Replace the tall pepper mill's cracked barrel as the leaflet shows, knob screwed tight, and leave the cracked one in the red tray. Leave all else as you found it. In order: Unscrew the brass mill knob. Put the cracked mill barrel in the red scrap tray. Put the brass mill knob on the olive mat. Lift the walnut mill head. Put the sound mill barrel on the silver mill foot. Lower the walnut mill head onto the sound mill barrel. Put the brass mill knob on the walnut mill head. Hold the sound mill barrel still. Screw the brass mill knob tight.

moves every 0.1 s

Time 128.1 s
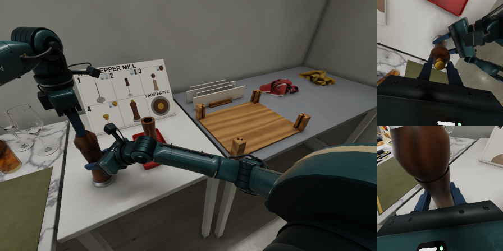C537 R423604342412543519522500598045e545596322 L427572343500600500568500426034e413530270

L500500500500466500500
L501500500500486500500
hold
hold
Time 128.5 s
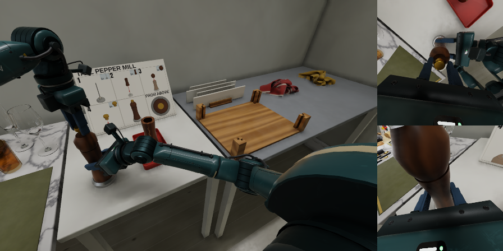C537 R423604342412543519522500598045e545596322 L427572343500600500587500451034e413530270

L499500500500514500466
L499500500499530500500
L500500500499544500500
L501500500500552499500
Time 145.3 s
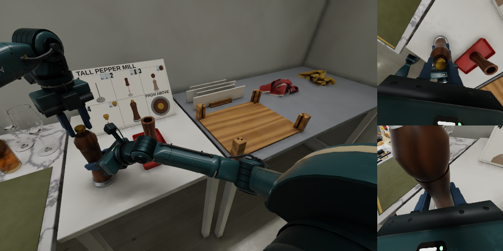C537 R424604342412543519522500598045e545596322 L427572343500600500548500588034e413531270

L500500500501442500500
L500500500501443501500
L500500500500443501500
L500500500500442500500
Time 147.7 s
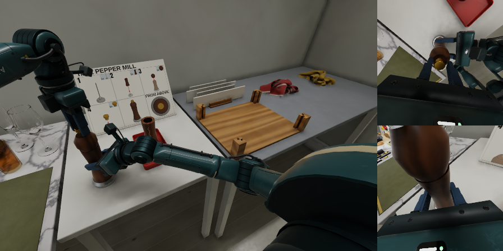C537 R423605342412543519522500598045e545596322 L427573343500600500586500449034e413530270

hold
L500500500500502500466
L500500500500514500500
L500500500500528500500
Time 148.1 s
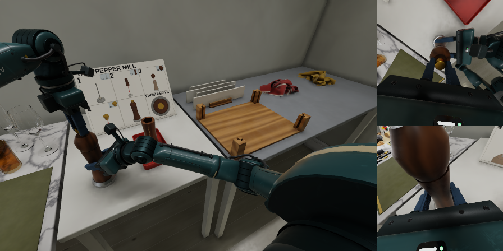C537 R424605342412543519522500598045e545596322 L427573343500600500579500439025e413530270

L500500500500543499500
L501500500500553499500
L501500500500557499500
L501500499500558500500
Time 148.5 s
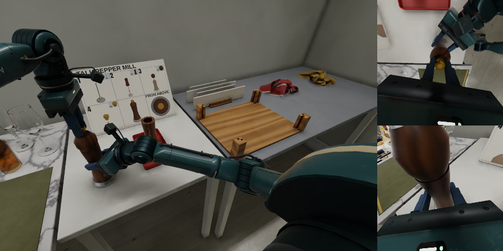C537 R424605342412543519522500598045e545596321 L427573343500600500526500403024e413531270

L501500499500557499500
L501500500499558499500
L500500500499558500500
L501500499499558500500
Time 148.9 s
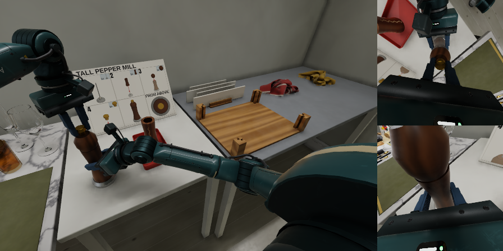C537 R424605342412543519522500598045e545596321 L427573343500600501437500422024e413531270

L500500499499557500500
L500500499499555500500
L500500499499544500500
L500500499499531500500
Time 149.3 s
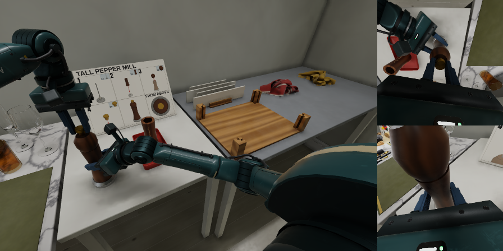C537 R424605342412543519521500598045e545596321 L427573343500600500402500481024e413531270

L500500499499519500500
L500500499500512500500
L500500499500508500500
L500500500499507500500
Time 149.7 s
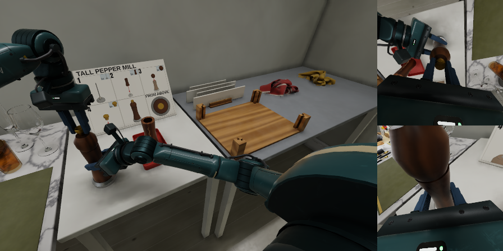C537 R424605342412543519521500598045e545596321 L427573343500600501400500498024e413531270

L500500500499507500500
L500500500500509500500
L500500499500514499500
L500500499500519499500
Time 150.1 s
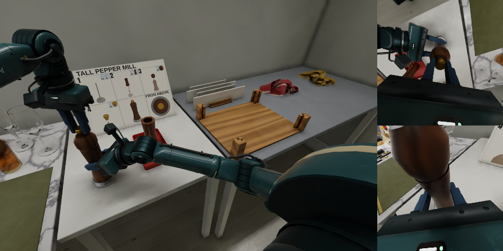C537 R424605342412543519522500598045e545596322 L427573343500600500401500515024e413531270

L500500499500522500500
L500500500499522500500
L500500500499517499500
L500500499499512499500
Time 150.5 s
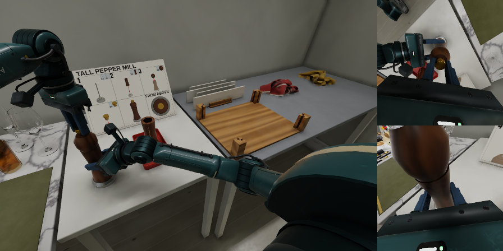C537 R423605342412543519522500598045e545596321 L427573343500600500408500540024e413531270

R500500500 L500500500500495500500
hold
L500500500
hold
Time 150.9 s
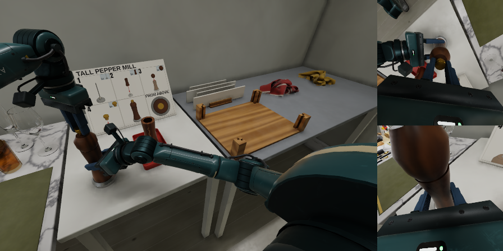C537 R424605342412543519521500598045e545596321 L427573343500600500407500536024e413531270

hold
L500500500500510500500
L500500500500520500500
L500500500500525500500
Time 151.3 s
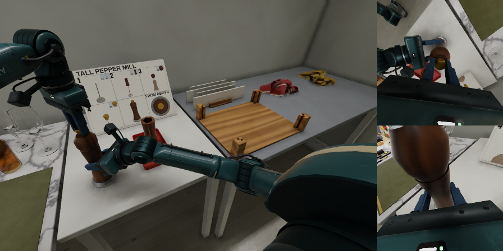C537 R424605342412543519522500598045e545596321 L427573343500600500412499548024e413531270

L500500500500525500500
L500500500500525500500
L500500499500526499500
L500500499500526499500
